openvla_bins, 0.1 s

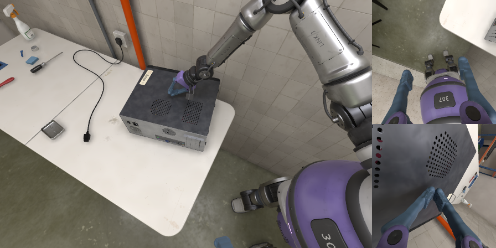R -66 -150 803, -66 31 68, -74 -42 -53, 0. L 81 272 295, 1 51 86, -21 -84 50, 100. Camera 1571, 0 -51 -86

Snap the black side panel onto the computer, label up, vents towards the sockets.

128 121 115 128 129 128 102 128 128 128 128 128 128 255
